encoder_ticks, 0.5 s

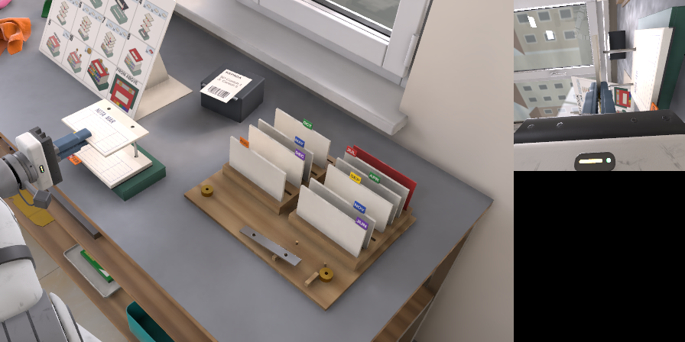R joints -67 58 113 -104 88 81, 460 379 121, 99 -17 0, 0 0 -100, 4. Torso joints 480. Camera -30 -309 826, 62 36 -70, 56 -83 6
1291,2706,3337,868,3046,2973,4,480

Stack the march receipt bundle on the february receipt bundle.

1291,2726,3327,867,3048,2982,0,480
